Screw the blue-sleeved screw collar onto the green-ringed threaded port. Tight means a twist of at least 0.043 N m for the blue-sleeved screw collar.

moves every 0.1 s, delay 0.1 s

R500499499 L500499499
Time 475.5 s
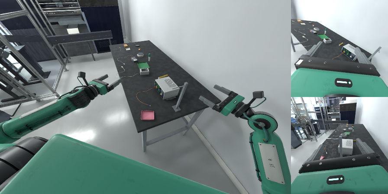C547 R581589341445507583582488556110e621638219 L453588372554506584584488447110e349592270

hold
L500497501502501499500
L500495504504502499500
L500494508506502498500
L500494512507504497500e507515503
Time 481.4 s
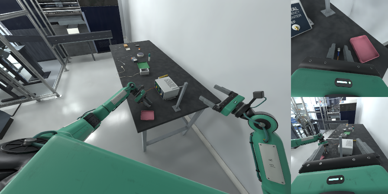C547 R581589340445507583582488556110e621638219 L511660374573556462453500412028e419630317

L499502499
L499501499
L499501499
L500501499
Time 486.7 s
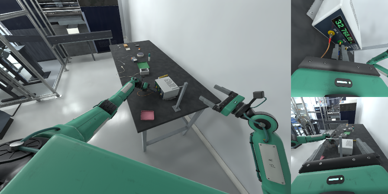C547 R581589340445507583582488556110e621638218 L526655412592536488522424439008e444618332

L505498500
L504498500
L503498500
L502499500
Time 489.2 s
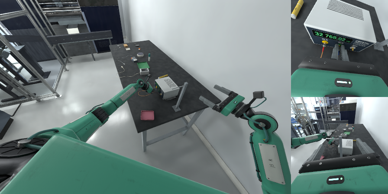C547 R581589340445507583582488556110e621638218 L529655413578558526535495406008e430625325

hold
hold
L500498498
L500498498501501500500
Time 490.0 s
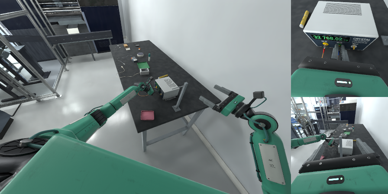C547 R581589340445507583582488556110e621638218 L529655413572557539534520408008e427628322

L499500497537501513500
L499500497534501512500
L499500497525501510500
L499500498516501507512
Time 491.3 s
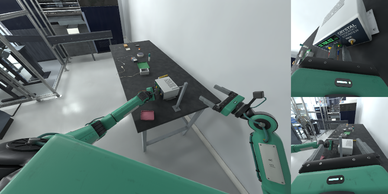C547 R581589340445507583582488556110e621638219 L529655412561537570522577440020e427638310

L499500502475501489500
L499499500464500487500e497477526
L499498500455501484500e507480523
L500499499449501481500
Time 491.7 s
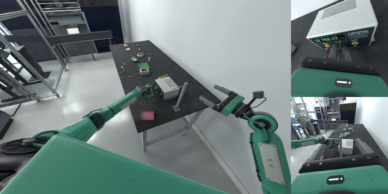C547 R581589340445507583582488556110e621638219 L529656413570552550532539414020e424630319

L501498499446500479500
L501497498446500480500
L500497498452501482500
L500497499459501484500
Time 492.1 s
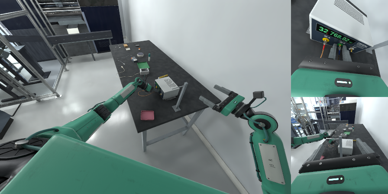C547 R581589340445507583582488556110e621638218 L529655413586551506531457415020e434623327

L500498498471500489500
L500499498483500494480
L499500499497500499500
L499499499510500504500
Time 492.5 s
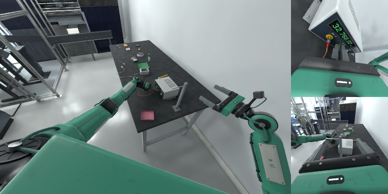C547 R581589340445507583582488556110e620638218 L529655413592537489522425438009e445616333

L499499498525499510500e480517488
L499499498536500513500
L499499498545500517500
L498500498551501519500
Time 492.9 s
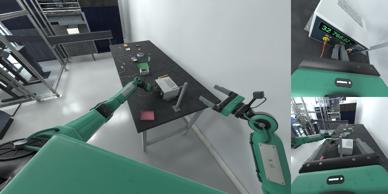C547 R581589340445507583582488556110e621638218 L530655413585552508532461414008e437622329

L498500499554501519500e472515482
L498500499553501519500
L498500498548502518500
L499500498541502515500
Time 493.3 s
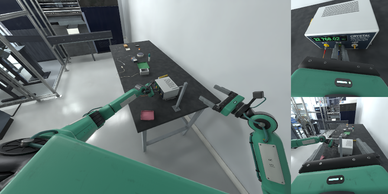C547 R581589340445507583582488556110e621638219 L529655413569550552532543416008e425628321

L499499498529501511500
L498499498517501507512
L498499498503501502500
L498499499490501496500
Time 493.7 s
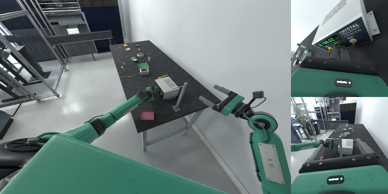C547 R581589340445507583582488556110e620638219 L529656413563537568523575438020e426636312

L499498500476500491500
L499499500464500487500e498478525
L499499500456500484500e508481523
L500499499451501482500
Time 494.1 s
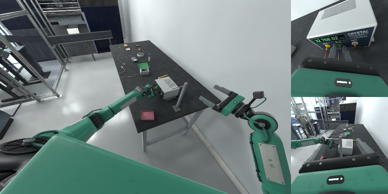C547 R581589340445507583582488556110e621638218 L529656413570551550532539414020e424630319

L500498499447501480500
L500498499446500480500e536485520
L501498498451500482500
L501498498458501484500
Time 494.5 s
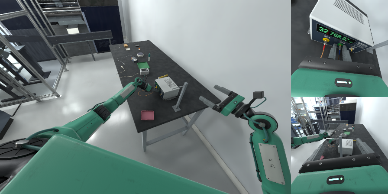C547 R581589340445507583582488556110e621638218 L529655413586551507532459415020e433623327

L500498499470500488500
L500499498482500493480
L499499498496500499500
L499498499509500504500
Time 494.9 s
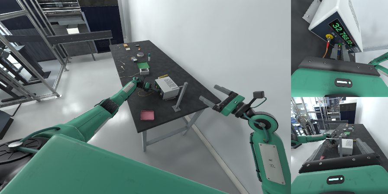C547 R581589340445507583582488556110e620638218 L529655413592537489522425438009e445616333

L499498499523500509500
L499498499535500513500
L498499499545500516500
L498499499551500518500e467516482
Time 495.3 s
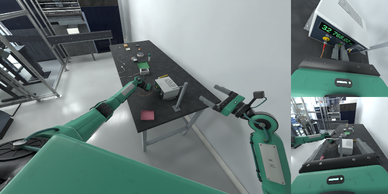C547 R581589340445507583582488556110e621638219 L530655413585552507532460414008e437621329

L498499499552501519500
L498499499551501519500
L498499498548502517500
L499499498542502515500
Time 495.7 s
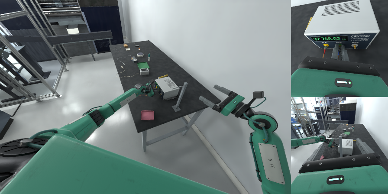C547 R581589340445507583582488556110e621638219 L529655413569551551532540414008e424627322

R499499499 L499499498531501512500
L499499498520501508512
L498499498506501502500e503504495
L498499498492501497500
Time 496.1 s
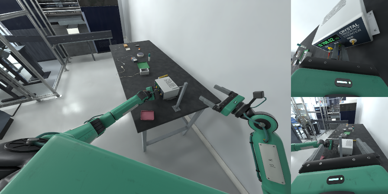C547 R581589340445507583582488556110e621638218 L529655413564537568523575438018e425636312

L498499500478500492500
R499499500 L499499501466500488500e495476527
L499500501457500485500e504479525
L499499500451501482500
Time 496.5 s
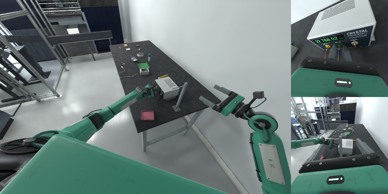C547 R581589340445507583582488556110e621638218 L529655413569550552531543415020e424630318

L501498498447501480500e525485520
L500497499446500480500
L501498498450500481500
L501498499457500483500
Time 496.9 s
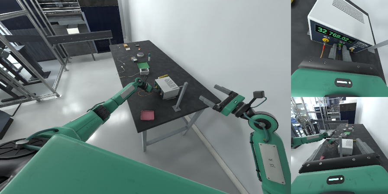C547 R581589340445507583582488556110e621638219 L529655413585552509532462413020e432623327

L501499498467501488500
R499499498 L500498498479501492480
L499498498493500498500
L499499498506499503500
